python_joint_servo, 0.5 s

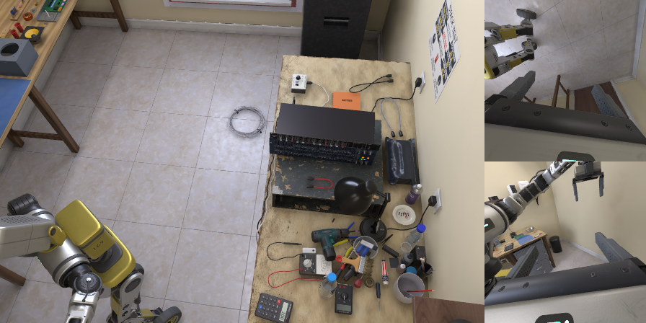R joints 19 21 6 129 -73 84 -35, 336 -90 1139, 3 100 -7, 100 -3 6, 110. L joints 121 47 -99 78 121 -100 -56, 478 248 1181, 0 -26 -97, 100 -1 0, 110. Torso joints 425. Base. Camera -140 917 2587, -32 -41 -85, -71 70 -6
right.servo_j([0.329, 0.373, 0.111, 2.245, -1.277, 1.464, -0.619])
right.gripper.move(0.110)
left.servo_j([2.117, 0.824, -1.732, 1.357, 2.110, -1.745, -0.974])
left.gripper.move(0.110)
torso.move(0.425)
base.move(0.000, 0.000, 0.000)

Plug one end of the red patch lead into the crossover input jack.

right.servo_j([0.328, 0.373, 0.112, 2.249, -1.276, 1.464, -0.617])
left.servo_j([2.119, 0.828, -1.731, 1.362, 2.110, -1.744, -0.971])
base.move(-0.021, 0.000, 0.010)
